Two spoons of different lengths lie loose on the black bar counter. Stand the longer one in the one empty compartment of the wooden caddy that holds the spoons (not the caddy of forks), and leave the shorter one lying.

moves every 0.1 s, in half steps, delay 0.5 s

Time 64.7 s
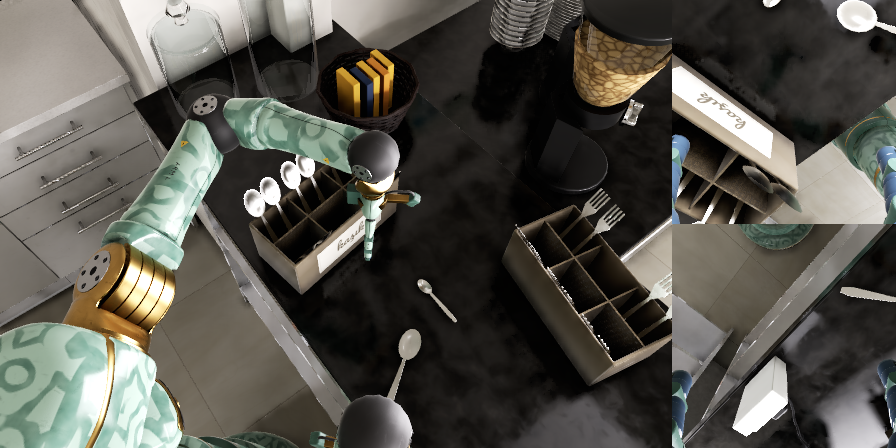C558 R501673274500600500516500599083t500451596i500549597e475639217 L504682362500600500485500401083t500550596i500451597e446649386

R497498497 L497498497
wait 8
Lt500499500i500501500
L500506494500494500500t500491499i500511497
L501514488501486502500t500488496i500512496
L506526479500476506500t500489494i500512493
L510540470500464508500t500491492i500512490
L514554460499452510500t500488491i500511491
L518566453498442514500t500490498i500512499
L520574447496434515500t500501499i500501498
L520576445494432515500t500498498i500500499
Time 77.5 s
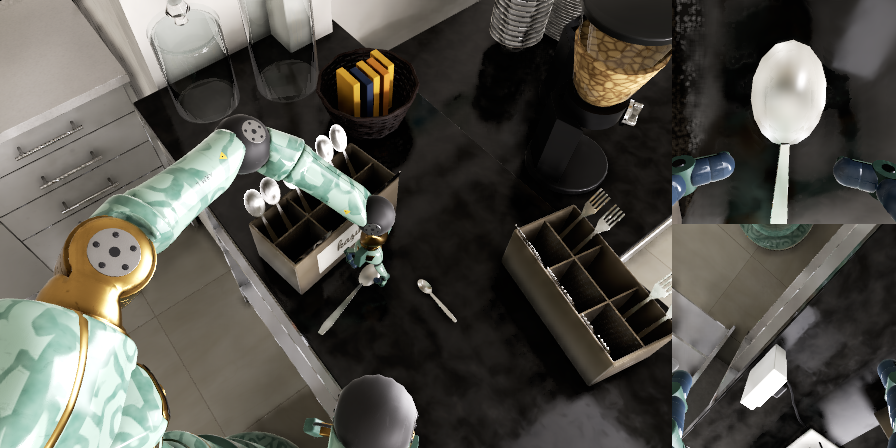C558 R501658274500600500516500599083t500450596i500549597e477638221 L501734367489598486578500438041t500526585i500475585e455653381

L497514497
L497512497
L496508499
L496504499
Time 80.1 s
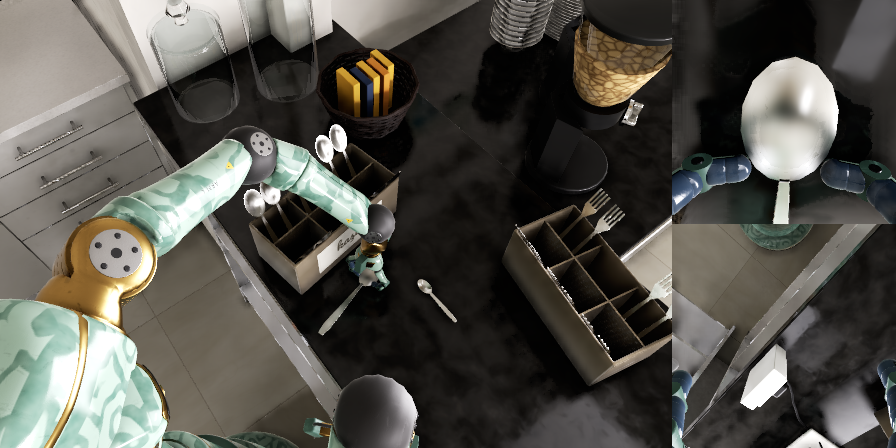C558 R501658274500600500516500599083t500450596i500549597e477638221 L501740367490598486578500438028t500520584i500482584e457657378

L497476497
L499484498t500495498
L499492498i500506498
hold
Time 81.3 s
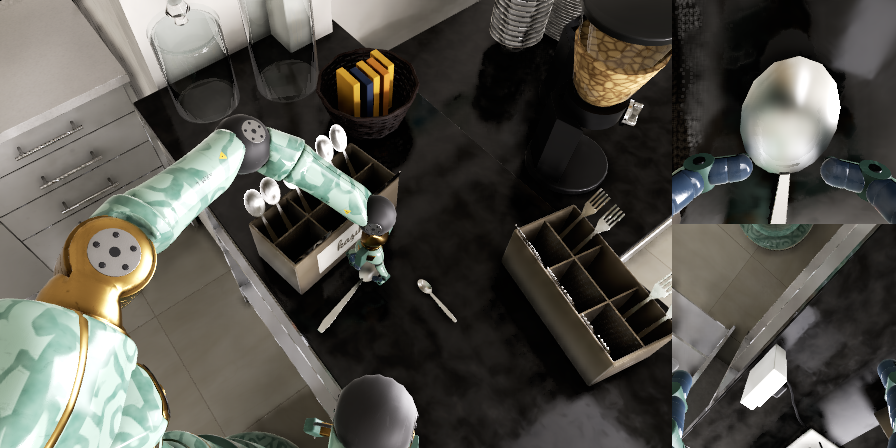C558 R501658274500600500516500599083t500450596i500549597e477638221 L502733367489598486578500438028t500521584i500482584e455653381

L507484498
L502490499
L501494498
hold
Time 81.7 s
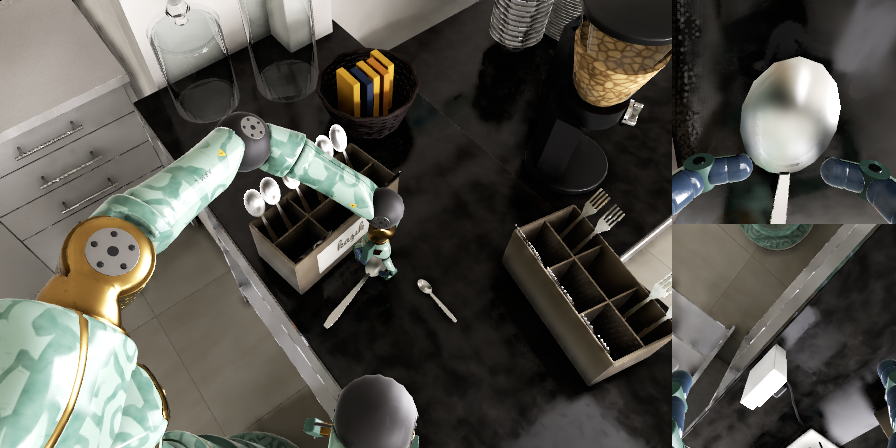C558 R501658274500600500516500599083t500450596i500549597e477638221 L505728367489598486578500438028t500521584i500482584e456652381

hold
hold
L499496498502502499500
L499492498505504497500
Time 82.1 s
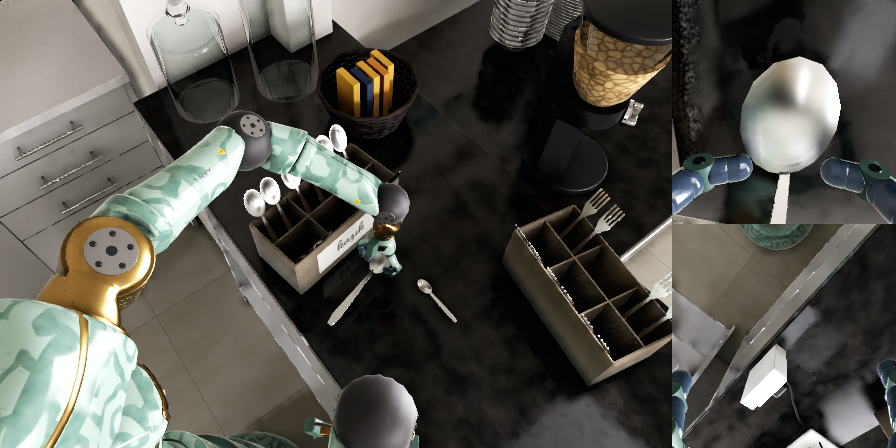C558 R501658274500600500516500599083t500450596i500549597e477638221 L506726367489598486578500438028t500521584i500482584e456651380

L501490498505506495500
L503486497508510492500
L505482495511514488500
L507476496514518485500
L509470496517520484500
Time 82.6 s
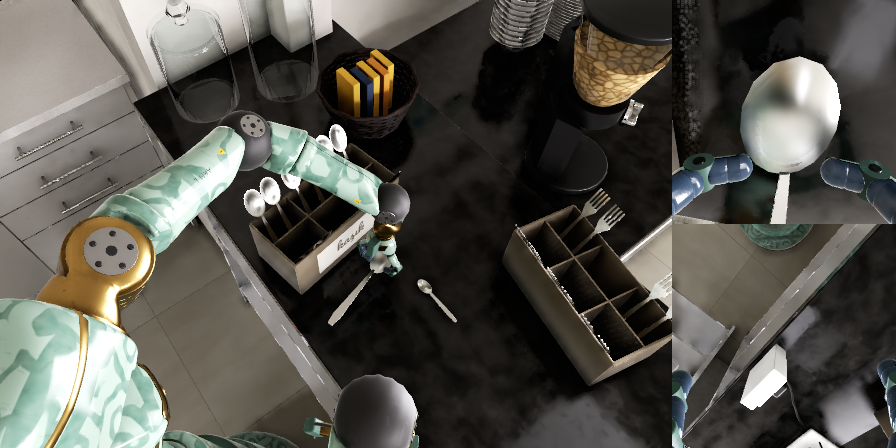C558 R501658274500600500516500599083t500450596i500549597e477638221 L507726367490599487578500437028t500521584i500482584e456651381

L511466497518522480500
L511464497518524478500
L509460496518524478500
L509458498516524477500
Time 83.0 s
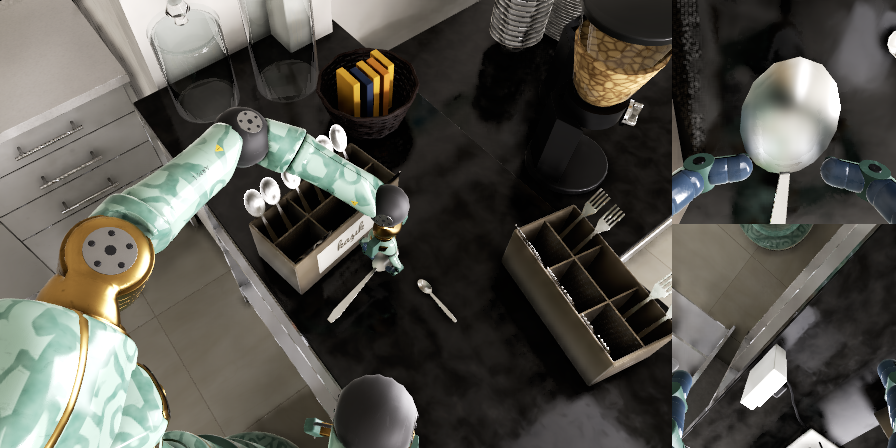C558 R501658274500600500516500599083t500450596i500549597e477638221 L508723367496600495572500431028t500521584i500482584e455649382

L508456500515526475500
L508454500515526475500
L508450500515524475500
L506446502513524474500
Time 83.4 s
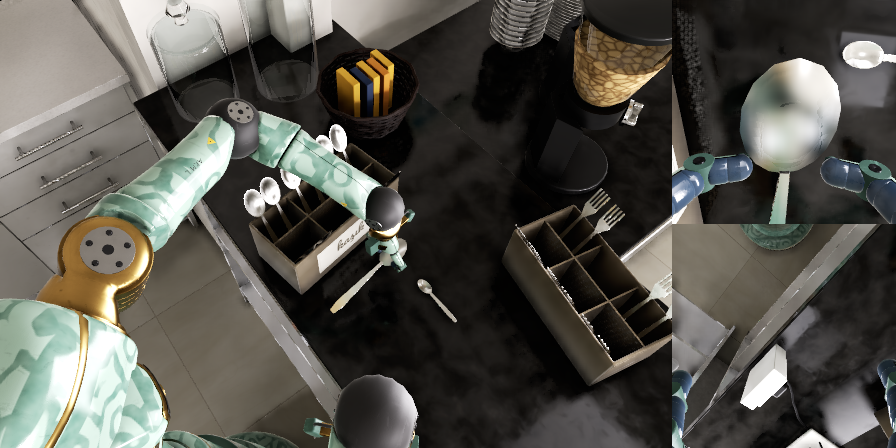C558 R501658274500600500516500599083t500450596i500549597e477638221 L511716367510599508560500420028t500521584i500482584e452646384

L505442503511524474500
L503438505511524474500
L502432507509524471500
L500426508508524471500
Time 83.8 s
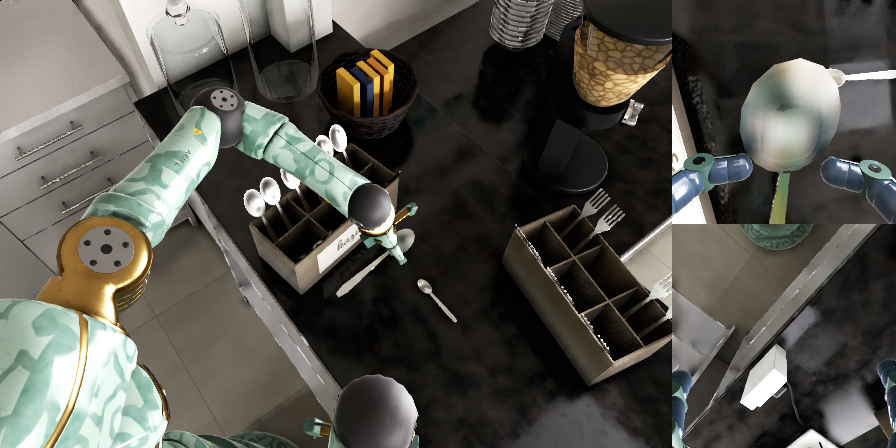C558 R501658274500600500516500599083t500450596i500549597e477638221 L514707368530594515544500410028t500521584i500482584e447643386

L497422512507524473500e452486510
L492422514507526473500e447488507
L484430521505528474500e439486505
L475442525504530476500
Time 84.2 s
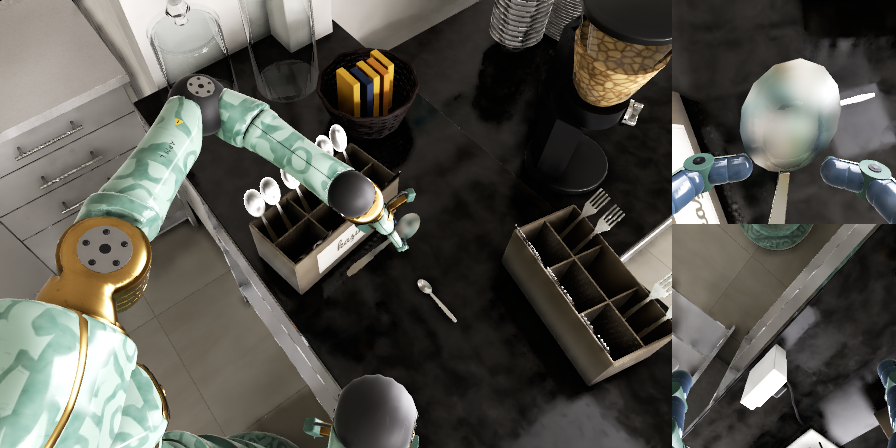C558 R501658274500600500516500599083t500450596i500549597e477638221 L516694369550585516527502404028t500521584i500482584e438638389

L465460530504532478500
L458474535501532482500
L453486537500532485500
L453496539501528488500e449498491
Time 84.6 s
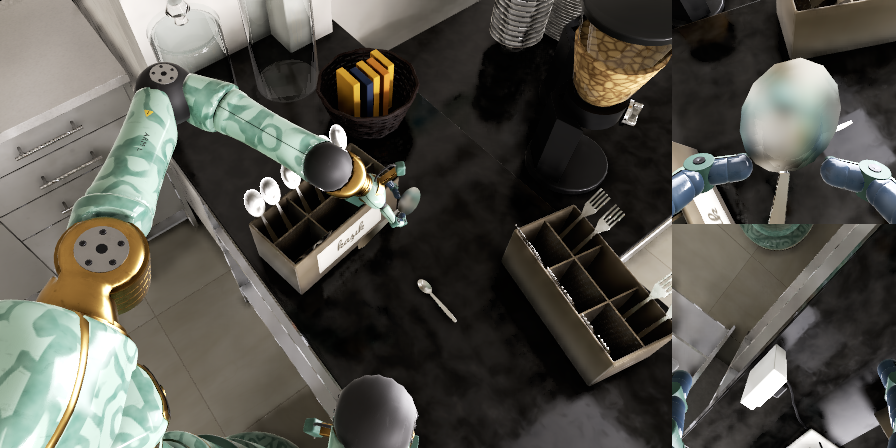C558 R501658274500600500516500599083t500450596i500549597e477638221 L516678372568572509509503400028t500521584i500482584e426635390

L456504534503524490500
L462506525500522492500
L471506517499516496500
L481504510501512498500
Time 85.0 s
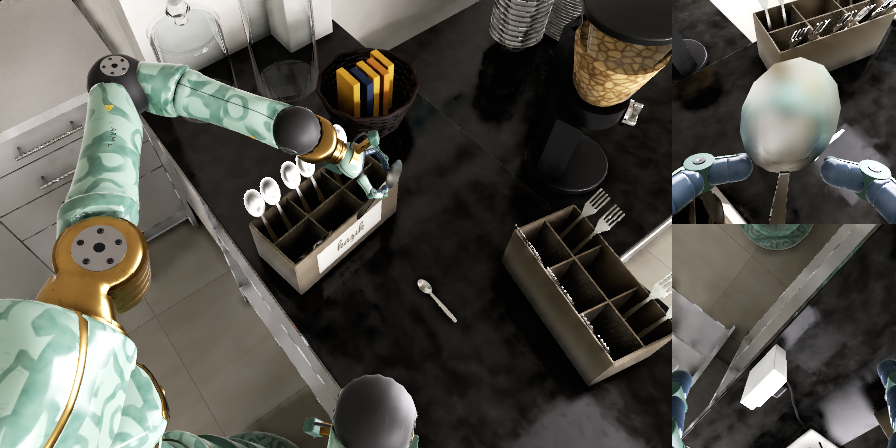C558 R501658274500600500516500599083t500450596i500549597e477638221 L509671379578562492487504401028t500521584i500482584e412630389

L489500503
L494498498501502498500
hold
hold
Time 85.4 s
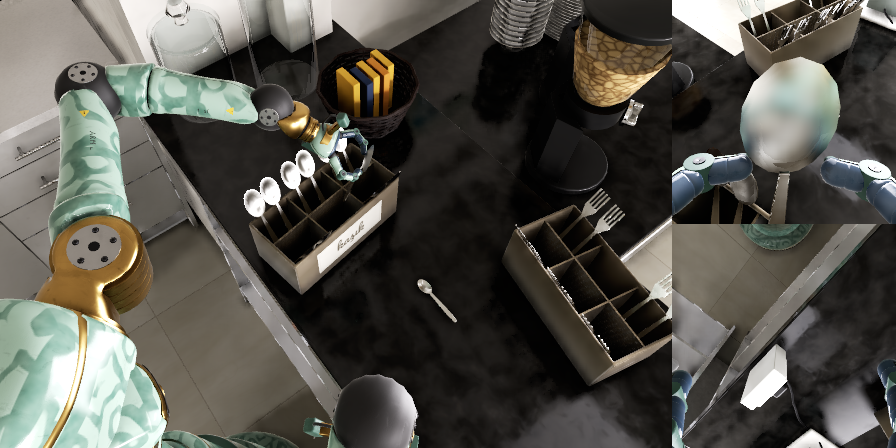C558 R501658274500600500516500599083t500450596i500549597e477638221 L500671386580556479471506404028t500521584i500482584e403636387

L497518497499500502500
L495540497497500503500
L497556497
L496564499498500501500
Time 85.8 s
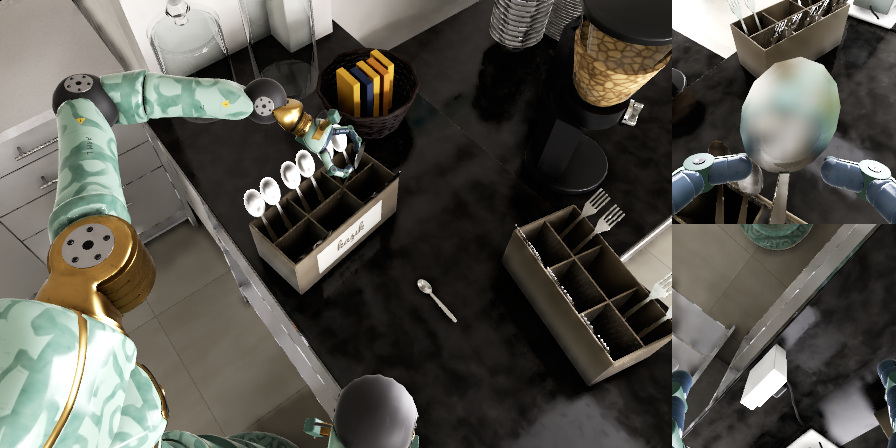C558 R501658274500600500516500599083t500450596i500549597e477638221 L499672387580556477468507406028t500521584i500482584e402638387

L495568503497500503500
L494570507497500503500
L496570509497500503500
L496568509
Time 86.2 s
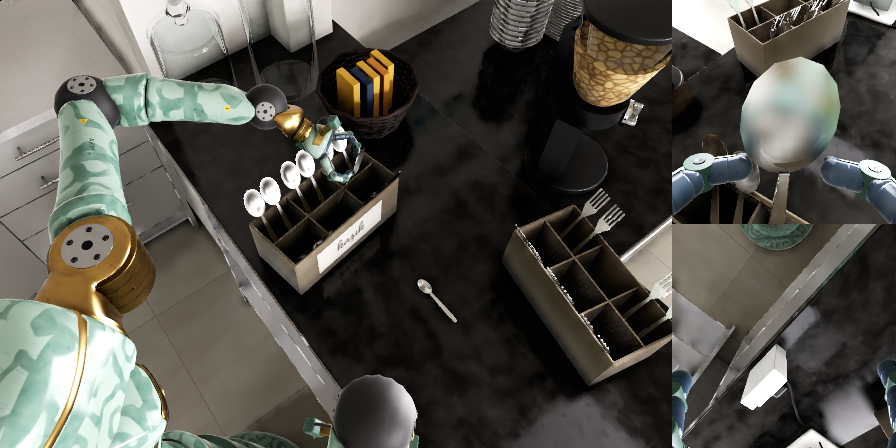C558 R501658274500600500516500599083t500450596i500549597e477638221 L499678386579556476468505406028t500521584i500482584e404640387

L496554507498500501500
L497536505
L497522503
L496512499
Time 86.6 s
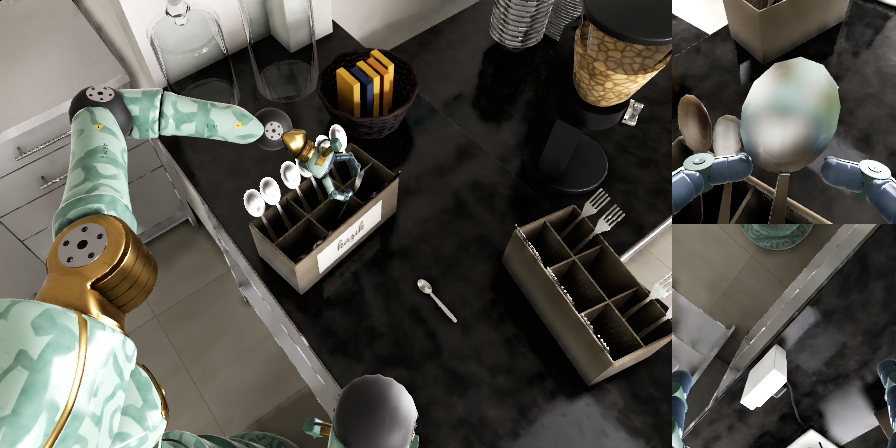C558 R501658274500600500516500599083t500450596i500549597e477638221 L498693388578557475467502405028t500521584i500482584e407647387

L496504499
L496500499
hold
hold
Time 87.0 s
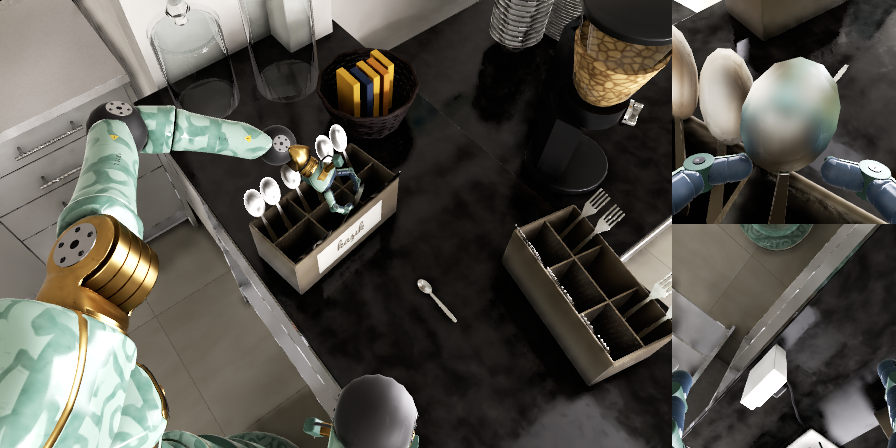C558 R501658274500600500516500599083t500450596i500549597e477638221 L498704389577558474467500405028t500521584i500482584e409653387

Lt500496498i500505498
Lt500499500i500502500
Lt500501500i500499500
Lt500503500i500497500
